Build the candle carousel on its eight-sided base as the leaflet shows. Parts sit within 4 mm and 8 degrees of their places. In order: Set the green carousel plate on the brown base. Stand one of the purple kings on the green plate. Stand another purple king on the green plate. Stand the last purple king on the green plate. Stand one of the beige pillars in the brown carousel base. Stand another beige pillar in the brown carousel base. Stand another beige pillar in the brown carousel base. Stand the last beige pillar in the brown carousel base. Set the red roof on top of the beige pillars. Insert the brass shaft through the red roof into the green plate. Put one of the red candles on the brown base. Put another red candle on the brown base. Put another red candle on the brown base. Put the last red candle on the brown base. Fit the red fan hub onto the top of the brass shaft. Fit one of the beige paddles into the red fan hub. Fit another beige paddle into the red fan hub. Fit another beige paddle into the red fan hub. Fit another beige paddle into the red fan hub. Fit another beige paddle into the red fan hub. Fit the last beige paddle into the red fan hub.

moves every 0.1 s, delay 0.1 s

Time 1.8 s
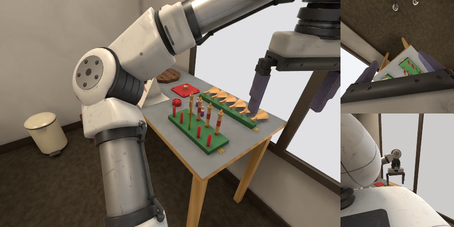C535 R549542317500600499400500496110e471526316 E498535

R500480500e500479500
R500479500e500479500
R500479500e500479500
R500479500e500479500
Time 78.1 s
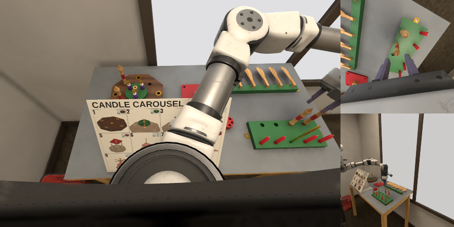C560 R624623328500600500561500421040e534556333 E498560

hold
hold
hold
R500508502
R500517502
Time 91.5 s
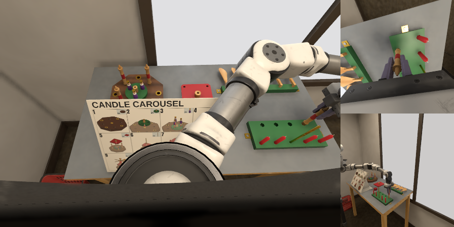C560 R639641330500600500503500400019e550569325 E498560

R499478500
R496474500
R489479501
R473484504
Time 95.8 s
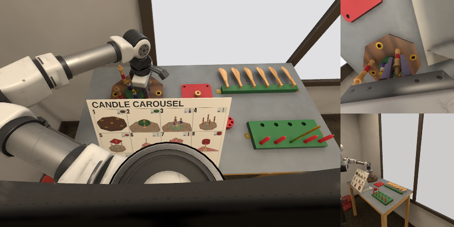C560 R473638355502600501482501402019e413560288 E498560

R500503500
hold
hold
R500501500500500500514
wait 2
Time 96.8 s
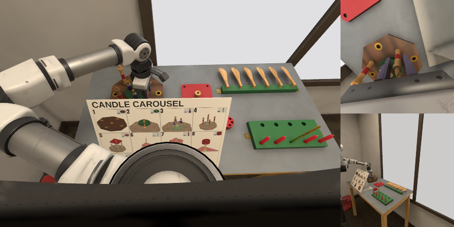C560 R473640355502600501482501402033e413561289 E498560

hold
hold
hold
R500491500
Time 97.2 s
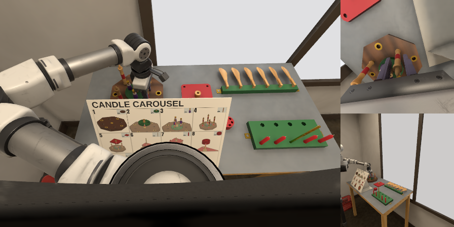C560 R473640355502600501482501402033e413561289 E498560

R500481500
R501473499
R503471499
R509470500500497500500
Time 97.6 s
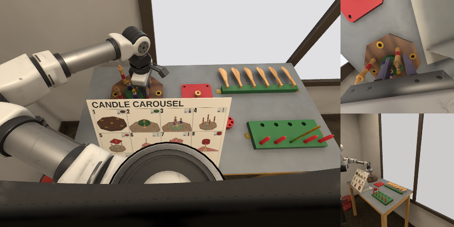C560 R473633355502600501483501402033e413558288 E498560

R516472501500493500500
R528483505500483500500
R537498509500473500521
R546516514500462500500
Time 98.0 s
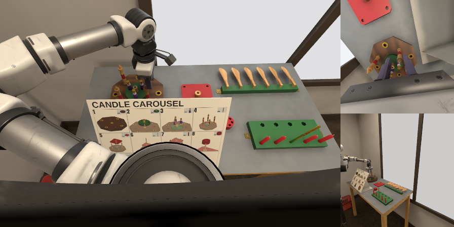C560 R480622356502600501494502400033e416551291 E498560

R551528517500455500500
R553533518500452500500
R553534518500451500500
R553531517501452500500e540518545
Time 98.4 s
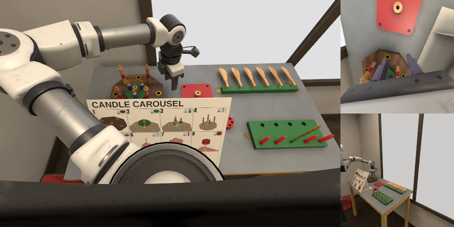C560 R500632362500600501552500415054e429552310 E498560

R553526516501455499500e540518539
R547520513501465499500
R539516509500476499500
R526513504500487499500
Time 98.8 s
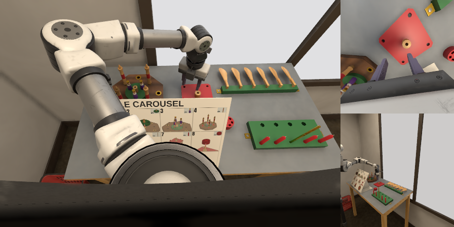C560 R521643368500600500592500461054e445558327 E498560

R514512501
R505507500501499500500
hold
hold
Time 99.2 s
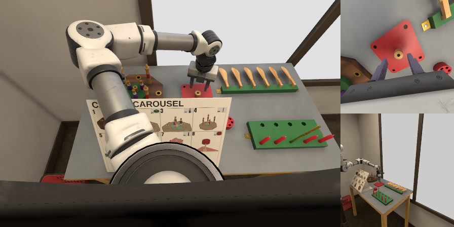C560 R529648369500600500596500472054e452562331 E498560

hold
R500500500
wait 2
R501507498
R501515497
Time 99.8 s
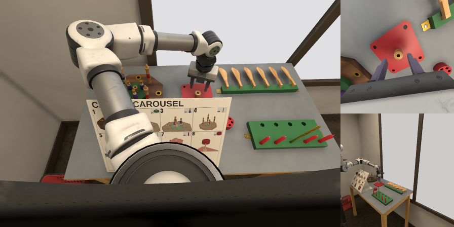C560 R529648369500600500596500472054e452561331 E498560

R501521498
R500522499
R500519500
R499515500
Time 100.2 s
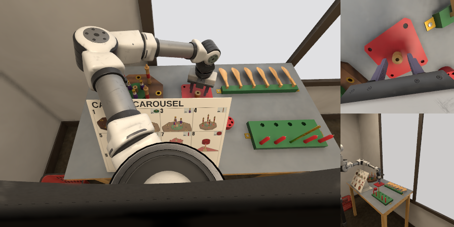C560 R530656368500600500596500472054e452565332 E498560

R499508501
R500503500
hold
hold
R500500500500500500460
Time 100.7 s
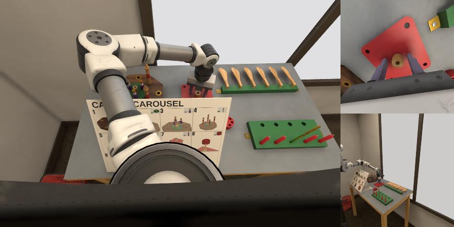C560 R529660368500600500596500472054e453568333 E498560

R500500500500500500460
R500500500500500500460
R500500500500500500460
R500500500500500500467
hold
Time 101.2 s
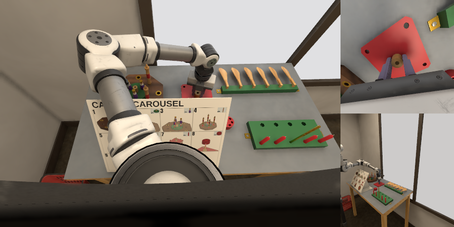C560 R529660368500600500596500472028e453568333 E498560

hold
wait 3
R499490499
R496478497
R486464495
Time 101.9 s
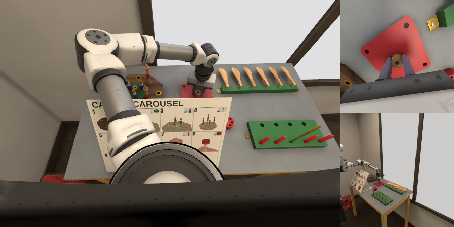C560 R529657368500600500596500472028e452567332 E498560

R474455493
R463453493
R455454493499500500500
R453454495
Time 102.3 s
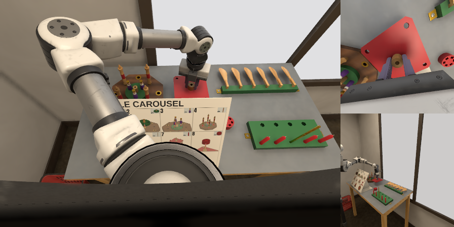C560 R520642366500600501596500472028e443556325 E498560

R454453496
R457454496
R458458496
R460473494
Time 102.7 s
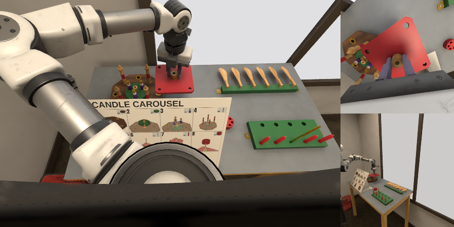C560 R498620364500600500596500472028e430545309 E498560

R464489494
R474502495
R485508497
R494507499
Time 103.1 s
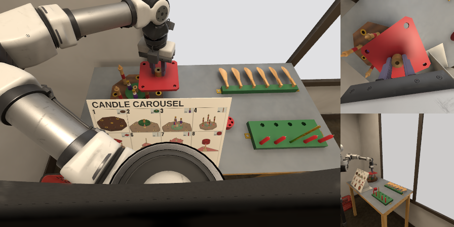C560 R485616362500600500596500472028e423543298 E498560

hold
hold
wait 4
R489500503
R478500506
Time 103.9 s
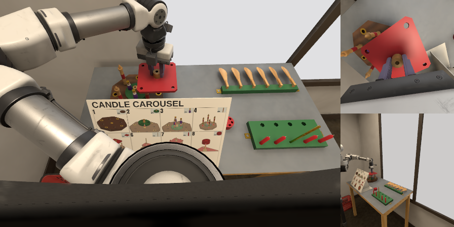C560 R484617362500600500596500472028e422544297 E498560

R466500509
R460500511
R457501512
R460502511
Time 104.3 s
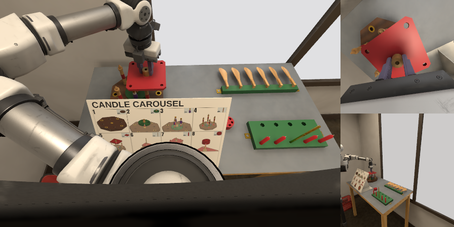C560 R472618365501600500596500472028e419545293 E498560

R469504508
R478505505500500501500
R489506503
R496506502
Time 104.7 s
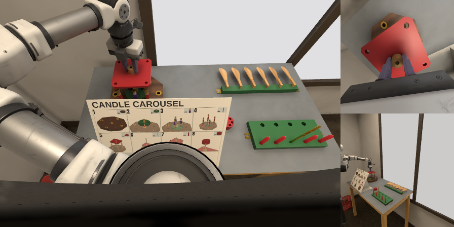C560 R458620369500600500596500472028e417548289 E498560

R500507501
R500508500
R501511499
R500512500
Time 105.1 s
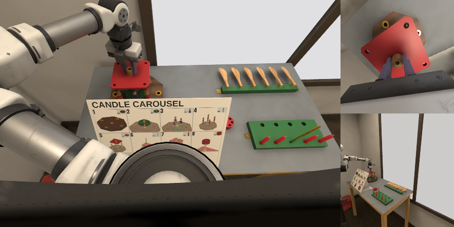C560 R457623369500600500596500472028e416549290 E498560

R500507500
R500502500
hold
hold
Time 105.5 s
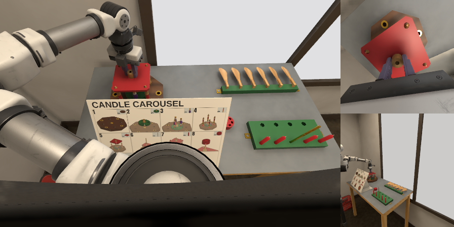C560 R457626369500600500596500472028e416551290 E498560

R500501500500500500514
hold
hold
hold
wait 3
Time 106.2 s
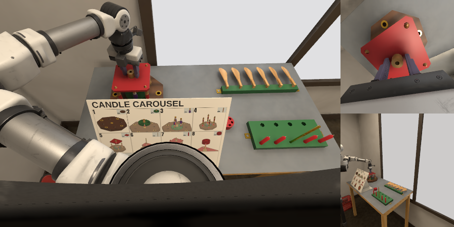C560 R457626369500600500596500472042e416551290 E498560

hold
R500490500e500499499
R502481500
R510478497
R521481493500500500488
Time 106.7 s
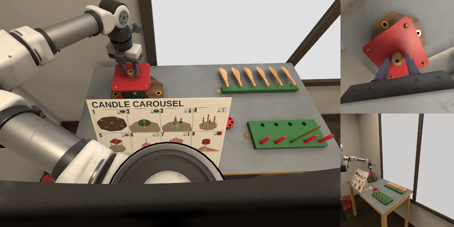C560 R458622369500600500596500472042e416550290 E498560

R538485488
R552489484
R561492481
R564495479e512505525
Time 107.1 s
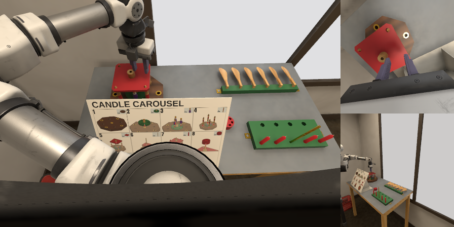C560 R472615365500600500596500472030e419545292 E498560

R565498478e514510529
R564500478e520503531
R564501478
R564501477
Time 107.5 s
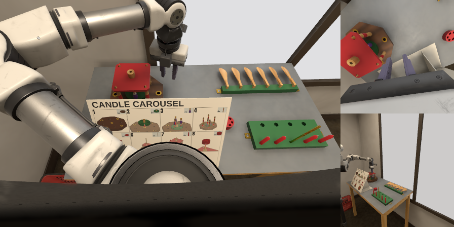C560 R499614356500600500596500472030e426545303 E498560

R563502476
R563502476e537510539
R564501476e540514540
R564502476e548507537
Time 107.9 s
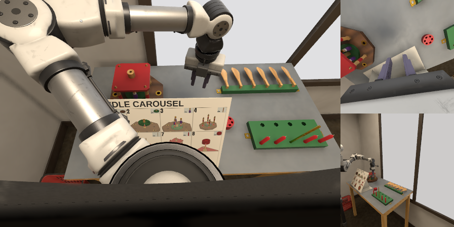C560 R525615346499600500596501472030e440544318 E498560

R563501476
R563501475
R563501475500500499500
R563501475
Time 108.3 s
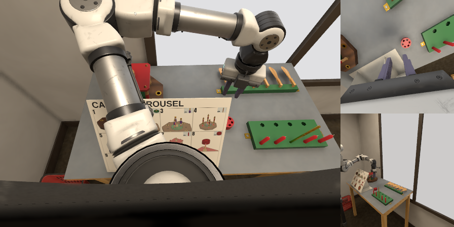C560 R552615335499600500596501472030e462545332 E498560

R564500475
R564499475
R563499475
R563499475
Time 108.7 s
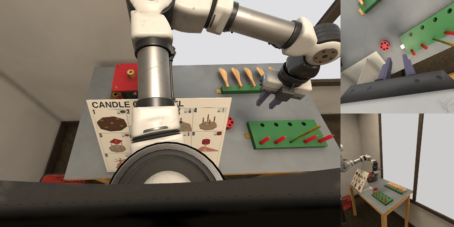C560 R578616325499600500596501472030e490544338 E498560

R561500476
R558500477500500498500
R550501480
R541502484
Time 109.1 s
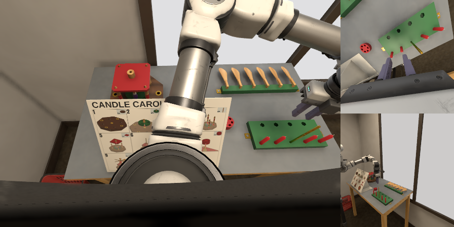C560 R601616316499600499596501472030e517545336 E498560

R528505488
R517506493
R508504497
hold
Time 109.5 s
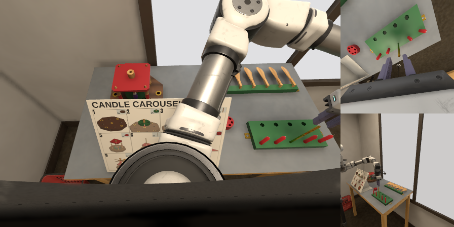C560 R616618309500600499596500472030e530548333 E498560

hold
hold
hold
R500507500
R501515500e503511502
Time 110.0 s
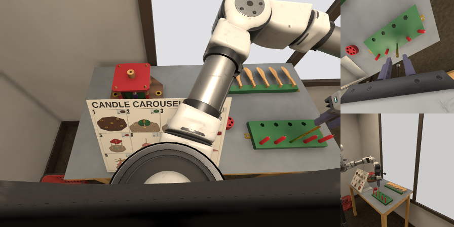C560 R617618309500600500596500472030e530548333 E498560

R501521500
R500523500
R499520501
R500515500500500500470
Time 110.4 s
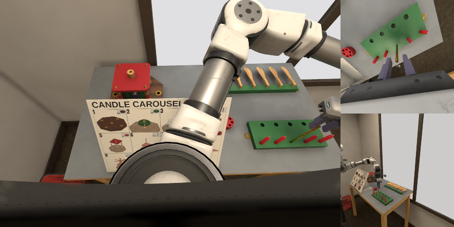C560 R617626309500600500596500472030e531552333 E498560

R500508500
hold
hold
hold
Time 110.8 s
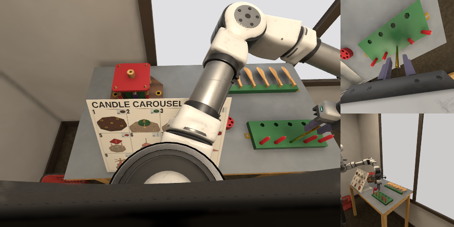C560 R617630309500600500596500472026e532554334 E498560

R500500500
hold
hold
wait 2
R500489500
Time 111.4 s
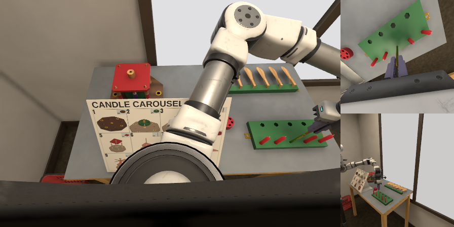C560 R617630309500600500596500472007e532554334 E498560

R500478500
R497473502
R492476505
R480477513
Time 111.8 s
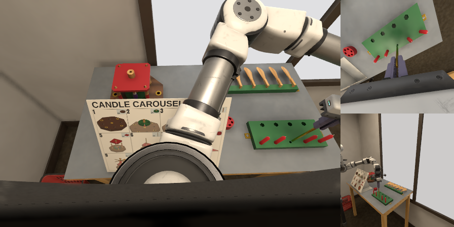C560 R616621309500600500596500472007e530551333 E498560

R467477520
R454478526
R446480528500500501500
R442483527e440496508
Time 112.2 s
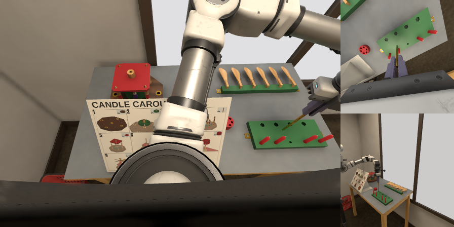C560 R601612318501600500596499472007e516545336 E498560

R441485525e439509508
R439488523500499501500e437509503
R438489522500498501500e437502496
R438489521500496501500e437499490
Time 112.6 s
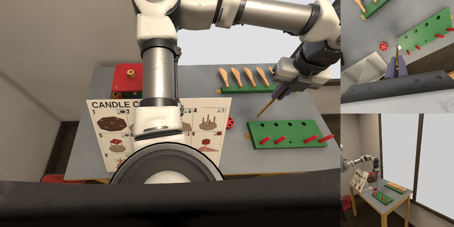C560 R580606327501600500596500473007e490545339 E498560

R437489520500495501500
R437491520499495501500
R437490520499495501500
R438490519500494500500
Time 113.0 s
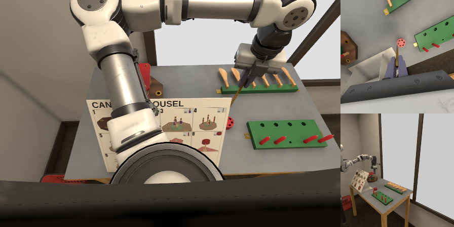C560 R550601337500600500598500479007e463545333 E498560

R438489519500494500500
R437490519500494501500
R438489520500495501500e458499464
R438489521500495501500e463499464
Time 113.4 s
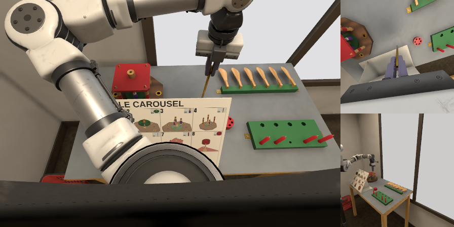C560 R527597344500600500599500487007e441546320 E498560

R439487521500496500500
R439488522
R439488522
R439487522
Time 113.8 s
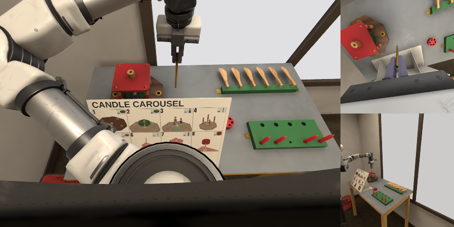C560 R498592354501600500600499492007e426547305 E498560

R440487523
R442488523e490496481
R445489522
R452491519500500501500
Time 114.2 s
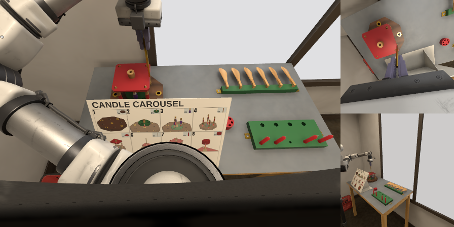C560 R476587363501600500600499492007e420548295 E498560

R461494515
R473499510
R483502505e499496495
R492502502e500494495
